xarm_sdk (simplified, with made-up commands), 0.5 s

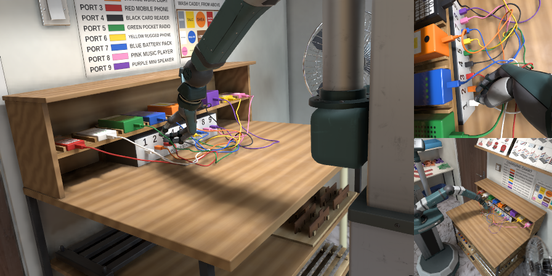R 170 760 866, -33 81 -48, 59 -22 -78, 4, tips 15 37 124, 24 57 125, 7 56 125. Base. Camera -566 7 1117, 75 61 -25, 61 -79 -8
arm.set_servo_cartesian([170.0, 759.7, 865.6, -121.4, -23.8, 36.1])
arm.set_gripper_position(34)
arm.move_thumb(14.9, 37.5, 124.4)
arm.move_index(23.8, 56.6, 125.2)
arm.move_middle(6.6, 56.1, 124.9)
base.move(0.0, 0.0, 0.0)

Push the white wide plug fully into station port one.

arm.set_servo_cartesian([150.6, 769.4, 856.0, -127.1, -25.5, 48.1])
arm.set_gripper_position(35)
arm.move_thumb(15.1, 37.2, 123.9)
arm.move_index(23.8, 56.7, 125.2)
arm.move_middle(6.6, 56.4, 125.4)
base.move(-0.1, 0.0, 0.0)
